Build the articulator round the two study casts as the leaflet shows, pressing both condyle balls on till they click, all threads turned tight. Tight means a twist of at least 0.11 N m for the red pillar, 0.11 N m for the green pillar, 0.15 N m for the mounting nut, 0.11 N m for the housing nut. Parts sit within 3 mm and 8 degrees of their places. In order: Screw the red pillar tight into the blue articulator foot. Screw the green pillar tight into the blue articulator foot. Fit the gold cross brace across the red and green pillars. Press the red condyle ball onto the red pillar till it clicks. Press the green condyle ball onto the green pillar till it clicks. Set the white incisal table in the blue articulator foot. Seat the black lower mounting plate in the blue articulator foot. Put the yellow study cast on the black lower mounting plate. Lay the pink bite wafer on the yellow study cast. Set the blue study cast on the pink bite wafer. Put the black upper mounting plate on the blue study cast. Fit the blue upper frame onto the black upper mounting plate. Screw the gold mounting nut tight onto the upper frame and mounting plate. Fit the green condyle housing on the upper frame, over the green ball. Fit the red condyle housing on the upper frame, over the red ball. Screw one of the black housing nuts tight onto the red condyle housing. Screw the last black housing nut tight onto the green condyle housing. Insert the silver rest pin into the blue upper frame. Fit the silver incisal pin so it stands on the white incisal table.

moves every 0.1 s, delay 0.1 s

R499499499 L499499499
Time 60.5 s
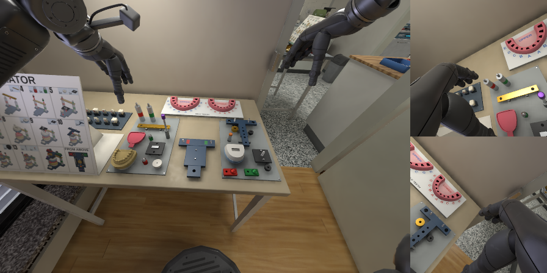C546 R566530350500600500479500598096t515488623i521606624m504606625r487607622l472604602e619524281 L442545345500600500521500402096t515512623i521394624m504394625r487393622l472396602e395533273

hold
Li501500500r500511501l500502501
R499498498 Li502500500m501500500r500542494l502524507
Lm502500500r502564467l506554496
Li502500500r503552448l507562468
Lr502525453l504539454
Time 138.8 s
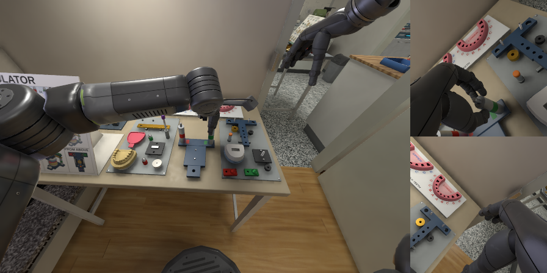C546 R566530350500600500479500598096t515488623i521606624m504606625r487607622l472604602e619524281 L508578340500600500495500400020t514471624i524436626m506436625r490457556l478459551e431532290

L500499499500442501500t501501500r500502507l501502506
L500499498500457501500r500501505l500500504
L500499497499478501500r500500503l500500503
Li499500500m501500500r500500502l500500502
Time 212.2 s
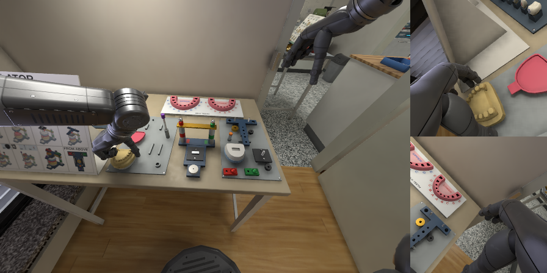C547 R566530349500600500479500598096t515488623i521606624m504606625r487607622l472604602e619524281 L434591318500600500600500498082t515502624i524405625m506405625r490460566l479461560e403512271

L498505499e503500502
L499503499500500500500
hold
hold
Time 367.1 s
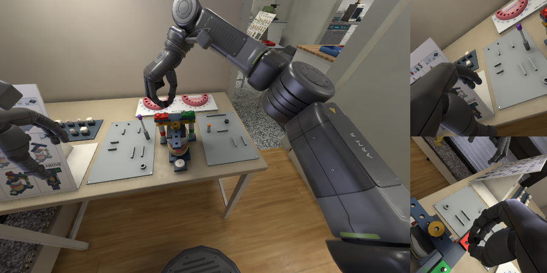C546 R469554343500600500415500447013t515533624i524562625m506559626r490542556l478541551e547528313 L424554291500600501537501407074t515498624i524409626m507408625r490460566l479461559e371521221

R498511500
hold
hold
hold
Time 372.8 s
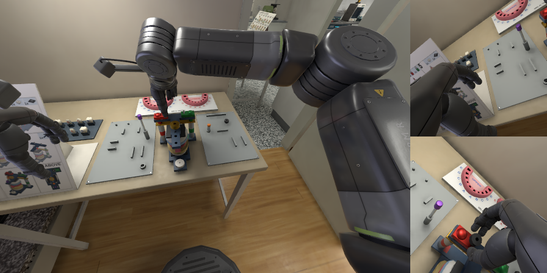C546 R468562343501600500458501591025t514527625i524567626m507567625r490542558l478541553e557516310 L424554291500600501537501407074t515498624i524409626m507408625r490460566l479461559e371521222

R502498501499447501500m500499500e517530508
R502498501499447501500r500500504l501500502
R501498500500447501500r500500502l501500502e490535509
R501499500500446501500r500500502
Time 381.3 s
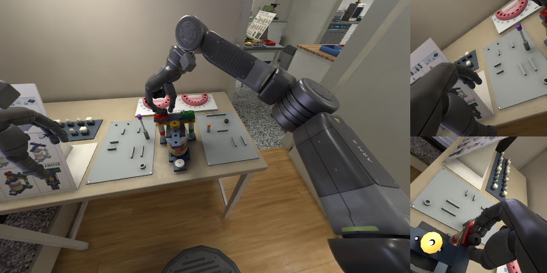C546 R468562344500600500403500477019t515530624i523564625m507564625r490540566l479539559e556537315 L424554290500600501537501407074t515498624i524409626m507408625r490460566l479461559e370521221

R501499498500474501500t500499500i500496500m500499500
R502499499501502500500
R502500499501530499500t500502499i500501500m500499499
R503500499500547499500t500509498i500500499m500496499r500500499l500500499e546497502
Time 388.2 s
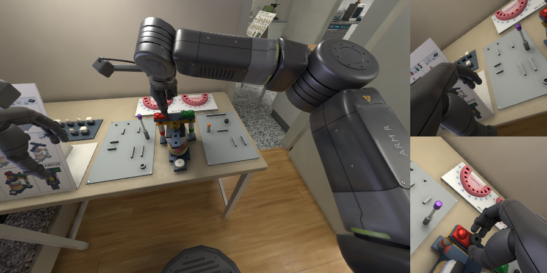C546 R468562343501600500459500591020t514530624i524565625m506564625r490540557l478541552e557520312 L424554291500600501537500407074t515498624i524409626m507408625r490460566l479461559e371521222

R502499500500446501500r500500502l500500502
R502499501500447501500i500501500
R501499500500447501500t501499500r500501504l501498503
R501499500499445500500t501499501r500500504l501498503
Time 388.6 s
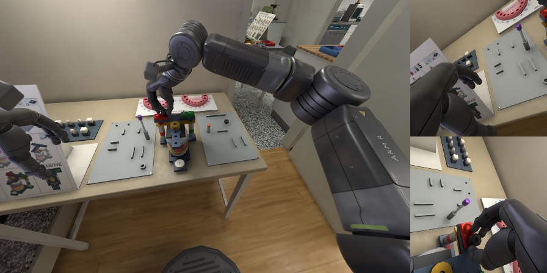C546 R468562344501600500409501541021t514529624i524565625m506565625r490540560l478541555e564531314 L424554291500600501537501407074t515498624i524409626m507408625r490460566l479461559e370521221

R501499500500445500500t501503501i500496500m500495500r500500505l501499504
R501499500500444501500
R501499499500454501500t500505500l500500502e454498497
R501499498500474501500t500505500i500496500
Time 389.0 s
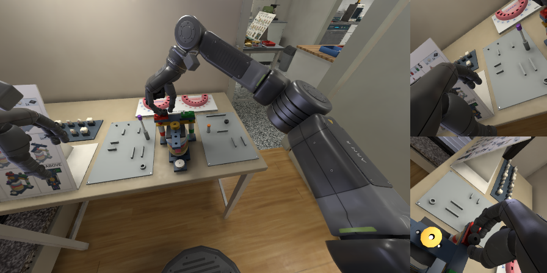C546 R468562344500600500405500467017t515530625i524563625m506562625r490540565l479539559e551538315 L424554291500600501537501407074t515498624i524409626m507408625r490460566l479461559e370521221

R502498499501502500500t500506498i499499499m500499499
R502499499501529499500t501511496i499497499m500496498r500500498l500500498
R502499499500547499500t501513495i499496498m500495497r500500497l501500497e544497502
R501499498500554500500t501509497i499496499m500496498
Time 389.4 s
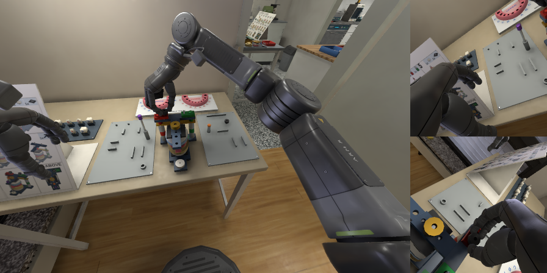C546 R468562344501600500408501461015t515532624i524563625m506561625r490541565l478539559e550537315 L424554290500600501537501407074t515498624i524409626m507408625r490460566l479461559e371521221

R501499498500554501500t502510497i499495498m500495498r500500497l501501497
R500499498501554501500t502511497i499494498m500494498r500500497
R500499498500553501500t502512496l501500498e510472493
R500498498500554501500r500500497l500500498
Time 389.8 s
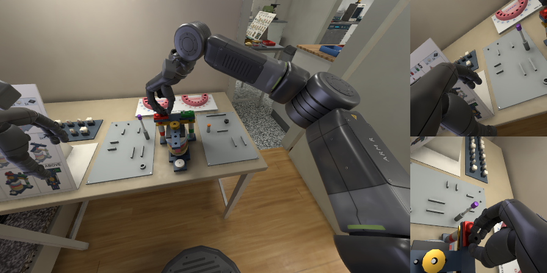C546 R468562344501600500405501532013t514533624i524562625m506561624r490541561l479540556e563532314 L424554290500600501537501407074t515498624i524409626m507408625r490460566l479461559e370521221

R500498499500554501500t503513496l500500498
R500499499500556500500r500501497l500500498e470471493
R500499499500558500500
R500498499500559499500l500501498
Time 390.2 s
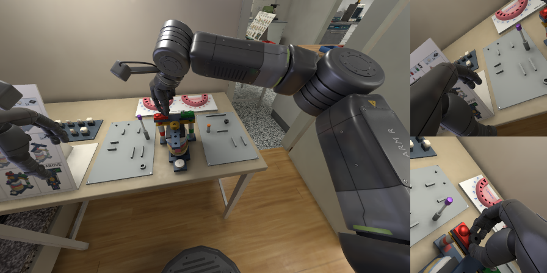C546 R468563344500600499451501587013t514533624i524561624m506561625r491541558l479540553e559520312 L424554291500600501537501407074t515498624i524409626m507408625r490460566l479461559e370521221

R499498499500560499500r499501499e444485488
R500498499500560499500
R500498499501557499500
R500498499500538499500t504513497r500501499l500501499
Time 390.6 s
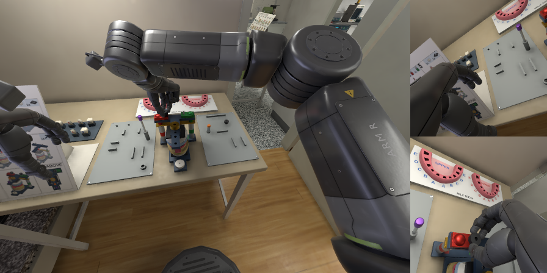C546 R468563344500600499529501596013t514533624i524561624m506561625r490542557l478541551e540515308 L424554291500600501537501407074t515498624i524409626m507408625r490460566l479461559e371521222

R500498499500518500500
R501498499500505500500
hold
hold
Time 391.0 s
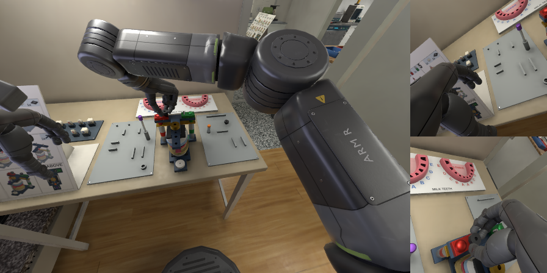C546 R468563344500600501559500581013t514533624i524562624m506561625r490543556l478542551e530516306 L424555291500600500537501407074t515498624i524409626m507408625r490460566l479461559e371521222

hold
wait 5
R501498499499499500500t503509497i499496499m500495498
Rt501503500i500499500m500499500
Rt500499500i500501500m500501500
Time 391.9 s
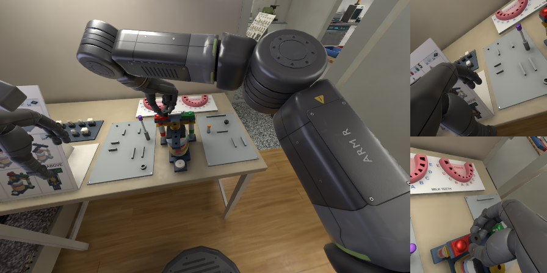C546 R468563344500600501559499581013t514533624i524562625m506561625r490543556l478542551e530516306 L424555291500600501537501407074t515498624i524409626m507408625r490460566l479461559e371521222

R501499500499495500500t500499500i500501500m500502500
R501499500500477500500t500498500i500502500m500502500
R501499499500458501500t500498500i500503500m500502500e539495509
R502498498500446501500t500498500i500502500m500502500
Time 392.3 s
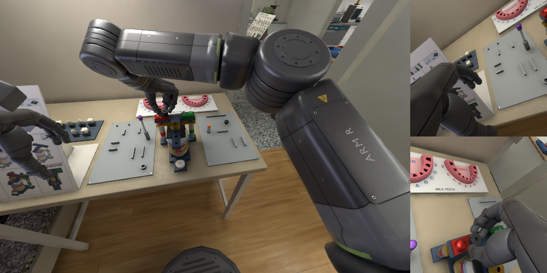C546 R468563344500600500554500584017t514531625i524563625m506563625r490543556l478542551e533516306 L424555291500600501537501407074t515498624i524409626m507408625r490460566l479461559e371521222

R503499498499443500500i500499500
R502498499500442500500t500498500r500500501l500500501e551515511
R502499499500442500500t501499500i500499500r500500503l500499503
R502499499500443501500t501499500i499501500r500499504l501497504e538522507
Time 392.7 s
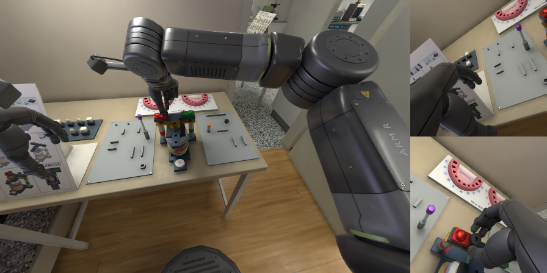C546 R468562344501600500476501597021t514529625i524564625m506565625r490543556l478542551e553517310 L424554291500600501537501407074t515498624i524409626m507408625r490460566l479461559e371521222

R502500500500444501500r500498507l500499504
R502499501500446501500l500499502
R501499500499447500500r500501503l500500502
R501499500499447500500i500501501r500500502
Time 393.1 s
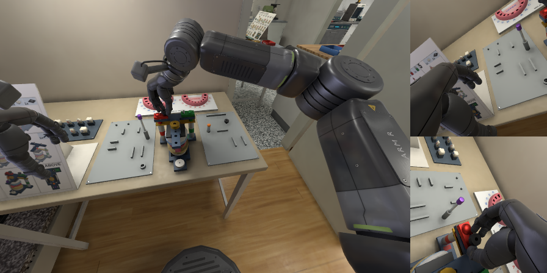C546 R468562344501600501416500554022t515528625i524565625m506565625r490541563l478540555e564526313 L424554291500600501537501407074t515498624i524409626m507408625r490460566l479461559e370521221

R501499500499446501500t500501500m500499500r500499503l501499504e474532507
R501499500500445501500t500506500i500496500m500495500
R501500500500443501500i500494500
R501499499500455501500t500506500i500494500m500495500
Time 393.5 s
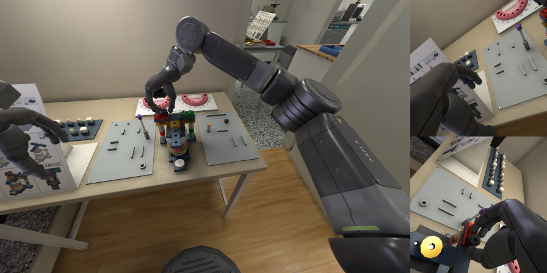C546 R468562344501600500401501485020t515529625i524565626m506564625r490540566l479539559e556538316 L424554290500600501537501407074t515498624i524409626m507408625r490460566l479461559e370521221

R501499498500476500500t500502500i500499500m500499500
R502499499501505499500t500508498i500498499m500498499r500500499
R502500499501532499500t501514496i499496498m500495498r500500497l500501498e534501503
R502500499500549500500t501517494i499494498m500493497l501500497
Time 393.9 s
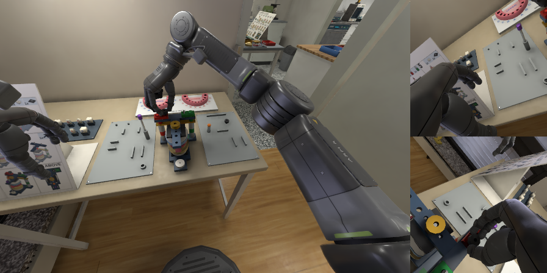C546 R468562344500600500415500448016t515530625i524561626m506562626r490540566l479539559e546538315 L424554290500600501537500407074t515498624i524409626m507408625r490460566l479461559e371521221

R502499498500555501500t502515495m500493497r500500497l501501497
R500499498500555501500t503515495i499492497m500491496r500500497l501501497
R500499498501554501500r500500497e520475495
R500499498500554500500i498492498r500500497l500500498
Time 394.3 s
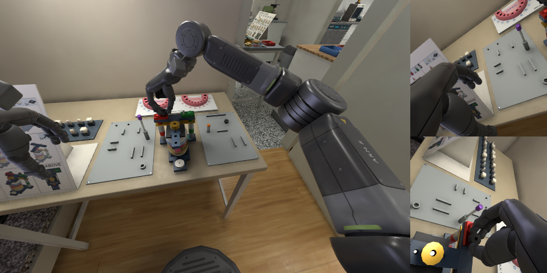C546 R468562344501600500402501518012t514534624i524561625m506562625r490540563l479540556e561536315 L424554291500600501537501407074t515498624i524409626m507408625r490460566l479461559e370521221

R500499498500555500500i498493498m500492497r500500497l500500498
R500499499500555500500
R500499499501557500500t504515496r500501497l500501498
R500499499501558500500e461475492
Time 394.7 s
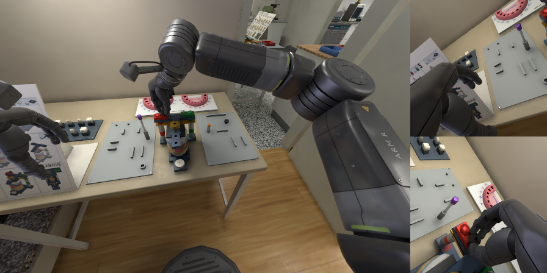C546 R468562344501600499439501579012t514534624i524561625m506561625r490540559l479540553e561525313 L424554291500600501537501407074t515498624i524409626m507408625r490460566l479461559e370521221

R500499499500559500500
R500499499500559500500t504515495r499501499l500501499
R500499499500559499500
R500499499500554499500t503511497i499495499m500494498r500501499e445501487
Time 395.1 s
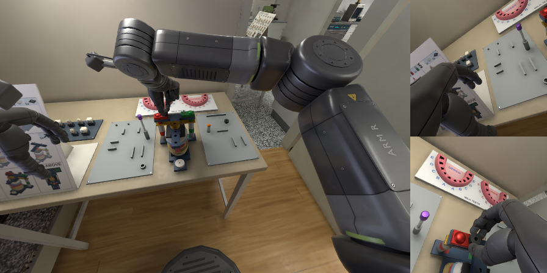C546 R468562344500600500502500600012t514534625i524561625m506561625r490541557l479541552e544518310 L424554291500600500537501407074t515498624i524409626m507408625r490460566l479461559e371521222

R501499499500535499500t501503499i500498499m500498499r501500500
Rt500499500i500501500m500501500l500499501
R502499499500502500500t500499500i500501500m500501500r500499501
R501499499500495500500t500498500i500502500m500502500
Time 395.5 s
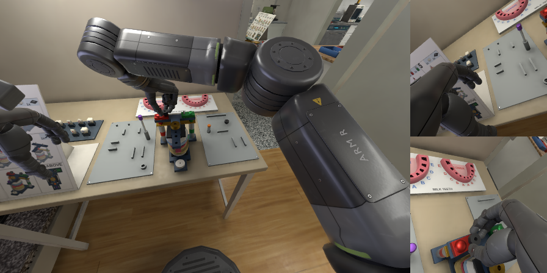C546 R468563344500600500559500581015t514532625i525561625m506562626r491541557l478542551e531518307 L424554291500600501537501407074t515498624i524409626m507408625r490460566l479461559e371521222

R501499499500480500500t500498500i500503500m500503500
R501499498499465500500t500496500i500505500m500505500e532496507
R502499499499456500500i500503500
R503498499500455500500t501505500i499495500m500495500r500500509l501498507
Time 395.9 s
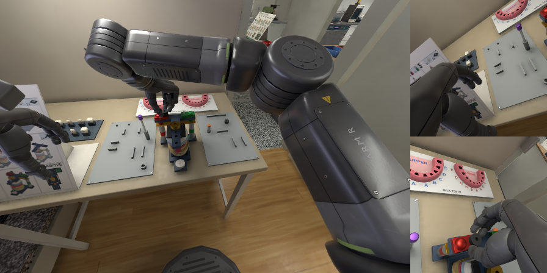C546 R468563344500600500537500593021t514530625i524565626m506566626r490540558l478541552e537518308 L424554291500600501537500407074t515498624i524409626m507408625r490460566l479461559e371521222

R502498499500454501500i499494500m500494500
R501499499500459501500t501507500i499494500e535511507
R501499499500472501500t501501499i500499499m500496499
R501499499500492500500t500507498i499496499r500500499
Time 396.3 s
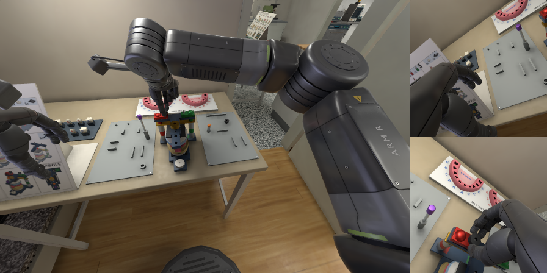C546 R468562344500600500478500598015t515532625i524562626m506562626r490540566l479539559e553520311 L424554291500600501537501407074t515498624i524409626m507408625r490460566l479461559e371521222

R501499499500517500500t501512496i499494498m500494497r500500497l500501498
R500499499500536500500t500515495i499493498l501500497e469489495
R500499499500545500500t501512497i499494499m500495498r500500497
R501499499500548500500t501512496i499494498r500500497l501500497
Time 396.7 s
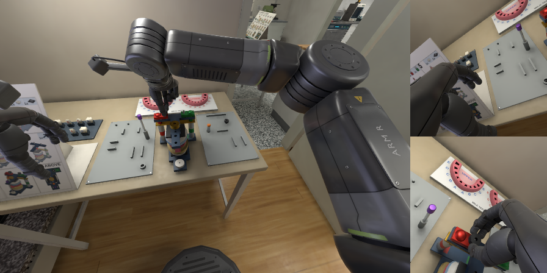C546 R468562344500600500490500600013t514533624i524561625m506561625r491540564l479539558e550519311 L424554290500600501537501407074t515498624i524409626m507408625r490460566l479461559e370521221

R501499499500548500500t503513496i499493498m499493497
R501499499501544500500t503514495r499500497l500500498e457501489
R501499499501528500500m499492497r499500497l500500498
Rl500500498
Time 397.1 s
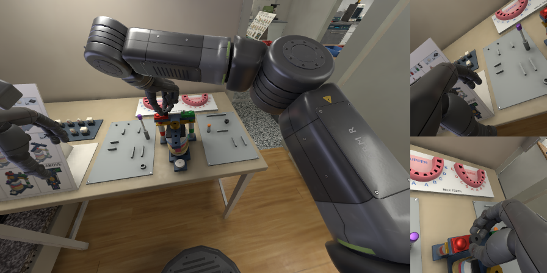C546 R468563344500600500550501586013t514533624i524561626m506562625r490540561l479539555e533518307 L424554291500600500537500407074t515498624i524409626m507408625r490460566l479461559e371521222

R502499499500502500500r500501497l500501498
hold
hold
Rt502514496m500494497r500501499l500501499
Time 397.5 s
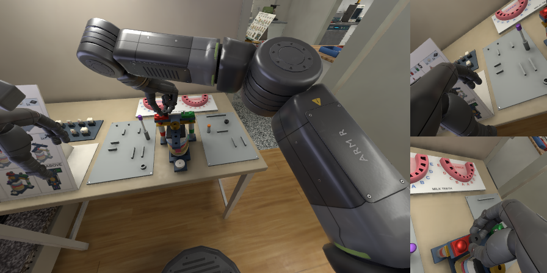C546 R468563344500600500559500581012t514533624i524561626m506561625r490541557l479540552e531518306 L424554291500600500537501407074t515498624i524409626m507408625r490460566l479461559e371521222

Rt501506499i499497499m500497499
Rt500499500i500501500m500499500r500500501l500500501
R501498499500499500500m500501500r500499501l500499501
R501499499500495500500t500499500i500502500m500502500
R501499499500478500500t500498500i500502500m500502500
R502499500500459500500t500497500i500503500m500503500e539497509
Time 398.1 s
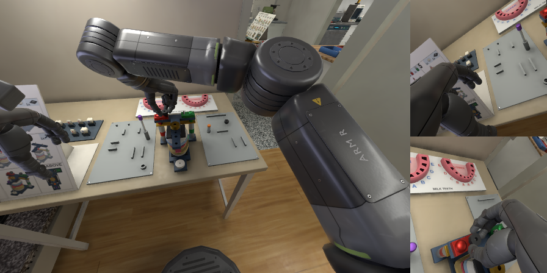C546 R468563344500600500558500581016t514531624i524562626m505562626r490541558l478540552e531518307 L424554291500600501537501407074t515498624i524409626m507408625r490460566l479461559e371521222

R503499500500447500500m500503500
R503499499500444500500i500502500
R502498498499445501500m500501500r500500501l501500501e547512509
R501498498499444501500t501500500r500500502l500500503
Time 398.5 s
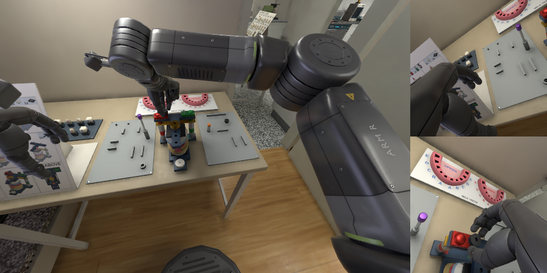C546 R468562344501600500498500600022t514529624i524565626m505566626r490540558l478540552e548518310 L424553290500600501537501407074t515498624i524409626m507408625r490460566l479461559e371521222

R501499499500444501500m501500500r500500506
R502500500500444501500t501499500i499500500
R502499501500446501500l500500502
R502499501500446501500r500500502e505524505
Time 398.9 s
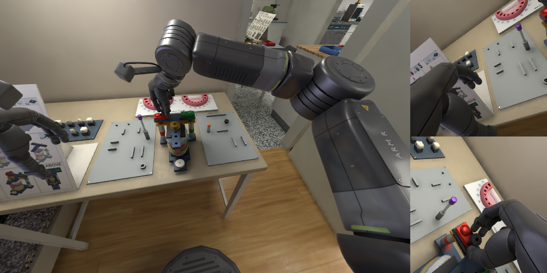C546 R468563343501600500429501571022t515528624i524566626m506566626r490540563l478540555e562527314 L424554291500600501537501407074t515498624i524409626m507408625r490460566l479461559e370521222

R501500500500447501500r500500502
R501500500500447500500l501500502
R501500499499446500500
R501500500499445500500
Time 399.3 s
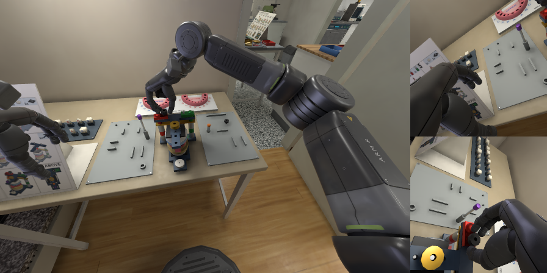C546 R468562344501600500400501507023t515528624i523566626m506566626r490540565l478540557e560535315 L424554290500600501537501407074t515498624i524409626m507408625r490460566l479461559e370521221

R500500499500460501500l500500501
R500499499500480501500l500499501
hold
hold
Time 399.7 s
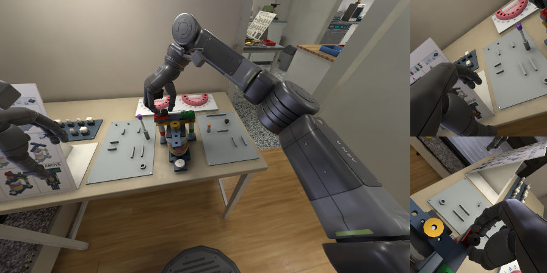C546 R468562344500600500411499455023t515528624i523566626m506566625r490540566l479539559e547538315 L424554290500600501537500407074t515498624i524409626m507408625r490460566l479461559e371521221

R502499499
Rt500504500i500495500m500495500
Rt500505500i500494500
Ri500494500m500494500
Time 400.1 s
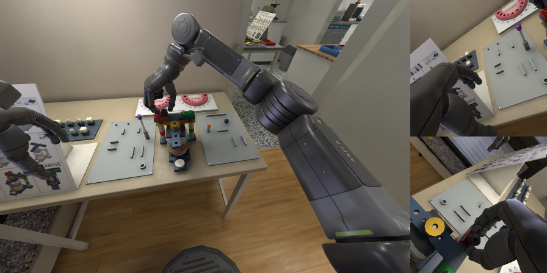C546 R468562344500600500411500454022t515528624i523565626m506565626r490540566l479539559e547538315 L424554290500600501537501407074t515498624i524409626m507408625r490460566l479461559e371521221

Rt500499500i500493500m500494500
Rt501508498i499495498m500496498
Rt502519494i499492497m499492496r500500497l501501498
Rt503529489i498489495m499489494
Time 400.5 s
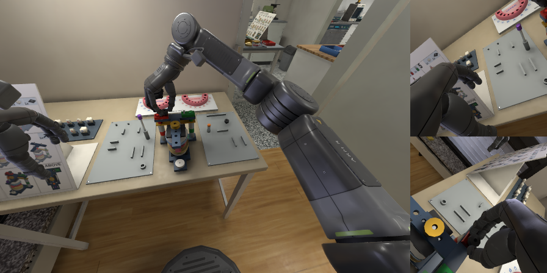C546 R468562344500600500411500454016t515529625i524559626m507560626r490540566l479539559e547538315 L424554290500600501537501407074t515498624i524409626m507408625r490460566l479461559e371521221

Ri498488495r500500497l501501497
Ri497486495m500487494r500500497
Rr500500497l500500498
Rr500500497l500500498
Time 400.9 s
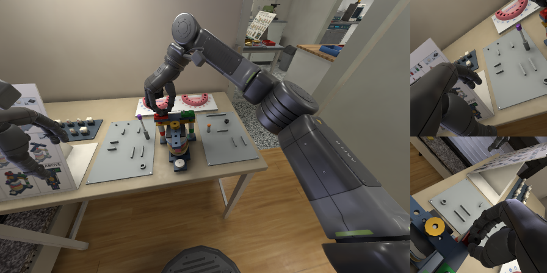C546 R468562344500600500411500454012t516533624i524560625m506560625r490540563l479540557e547538315 L424554290500600501537501407074t515498624i524409626m507408625r490460566l479461559e371521221

hold
Rr500500497l500501498
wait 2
Ri498487495r500501498l500501498
hold
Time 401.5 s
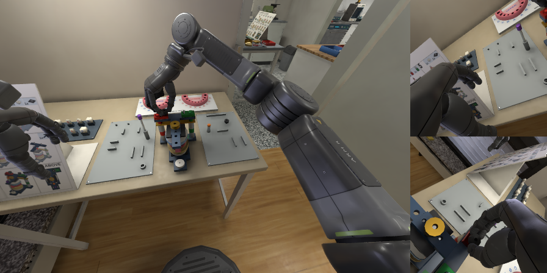C546 R468562344500600500411500454013t516532624i523559626m507560625r490540558l479541553e547538315 L424554290500600501537501407074t515498624i524409626m507408625r490460566l479461559e371521221

hold
Rt502526490r499502499
hold
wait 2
R501499499501511500500
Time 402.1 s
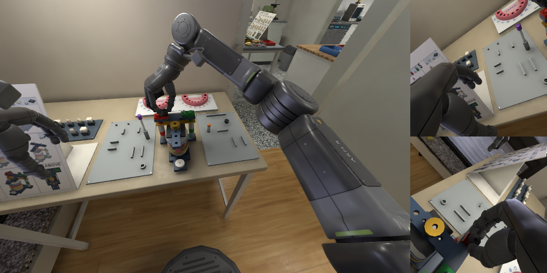C546 R468562344500600500411500454012t516532624i524559626m507560625r490542556l478542551e547538315 L424554290500600501537501407074t515498624i524409626m507408625r490460566l479461559e371521221

R501499499501522500500e523498502
R502499499500529500500
R502498498500530500500
R501499499500530500500t503519494i498491497m499490496l500500499
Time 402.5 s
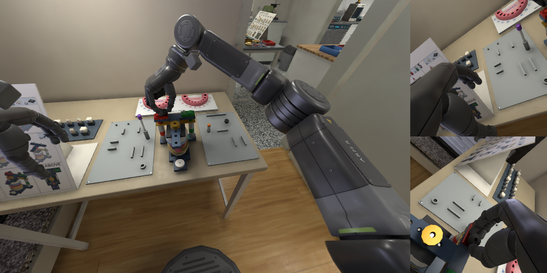C546 R468562344500600500403500476012t514532624i524559625m507560625r490543556l478542551e554537316 L424554290500600501537501407074t515498624i524409626m507408625r490460566l479461559e371521221

R501499499500530501500t504518494
R501499499500530501500e517487497
R501498498500530500500t505519494
R501498498500530500500
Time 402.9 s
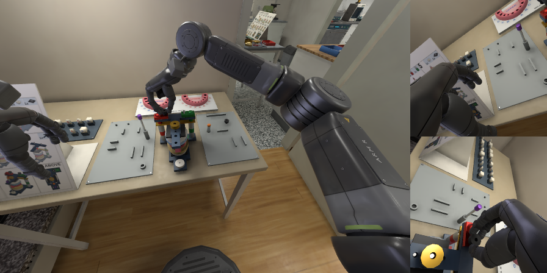C546 R468562344500600500401500517012t513532624i524559625m507560626r490543556l478542550e562535315 L424554290500600501537500407074t515498624i524409626m507408625r490460566l479461559e371521221

R501499498500530500500
R501499499500530500500
R501499499500530500500
R501499499500530500500
